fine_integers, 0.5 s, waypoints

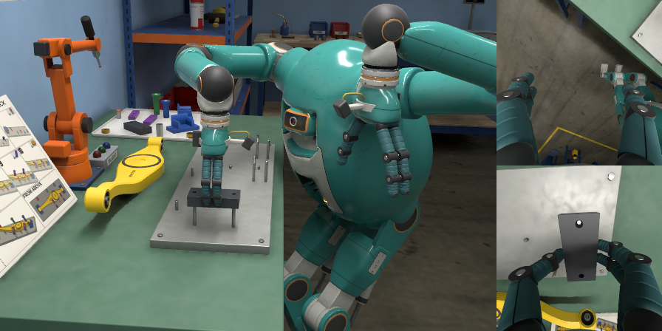R 454 161 902, 1 1 -100, 49 87 1, 44, tips 0 -29 145, 12 32 147, -12 32 147. L 300 466 1034, -1 -1 -100, 0 -100 1, 126, tips 0 75 145, 12 -74 147, -12 -74 147. Base. Camera 842 1087 1330, -42 -84 -34, -90 44 3
45432,16063,90214,7995,30317,154,4373,0,-2898,14457,1152,3196,14696,-1151,3174,14694,30000,46621,103444,31354,-8,-106,12610,0,7514,14545,1152,-7407,14654,-1151,-7406,14654,0,0,0

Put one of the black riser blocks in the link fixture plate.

45440,16031,86861,8000,30319,156,2879,0,-513,13617,1152,907,14070,-1152,832,14065,30009,46589,103460,31355,-9,-102,12610,0,7514,14544,1151,-7408,14653,-1152,-7408,14653,-2,-7,0
